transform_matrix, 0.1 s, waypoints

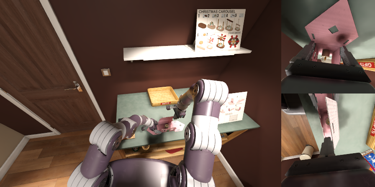R 456 -274 194, 5 1 -100, 99 16 5, 0. L 457 -157 20, 10 -66 -75, 99 15 0, 87. Base. Camera 24 1 860, 73 2 -68, 2 -100 0
right matrix: -0.162 0.985 0.050 0.456 0.987 0.162 0.009 -0.274 0.001 0.051 -0.999 0.194; gripper: 0.000
left matrix: -0.109 0.989 0.099 0.457 0.738 0.147 -0.658 -0.157 -0.666 0.001 -0.746 0.020; gripper: 0.087
base: 0.000 0.000 0.000

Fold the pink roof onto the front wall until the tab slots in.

right matrix: -0.163 0.985 0.059 0.466 0.987 0.163 0.015 -0.271 0.005 0.061 -0.998 0.184
left matrix: -0.103 0.991 0.090 0.453 0.750 0.136 -0.648 -0.156 -0.654 0.001 -0.757 0.009; gripper: 0.086
